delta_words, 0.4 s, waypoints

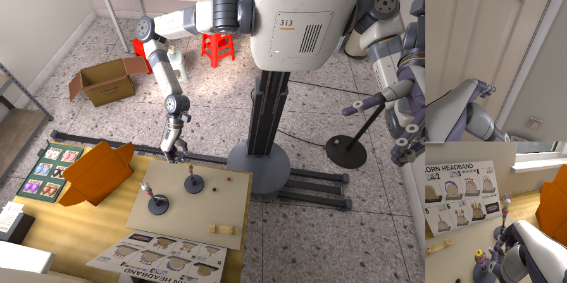R -162 834 453, 39 83 -39, -79 8 -61, 0, tips 18 37 106, 19 52 108, 6 46 63, -10 42 56, -21 41 51. L 258 355 245, -81 46 -37, -28 25 93, 96, tips 15 12 123, 21 -106 124, 4 -106 125, -13 -107 122, -28 -104 102. Base. Camera 1032, -4 84 54, 100 5 0

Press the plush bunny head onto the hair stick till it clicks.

R right 18 up 32 near 13 tipnear 8 ccw 16 tipright 5t500504499i500496498m500499501r500500500l500500500 L right 0m500500500 B500500500
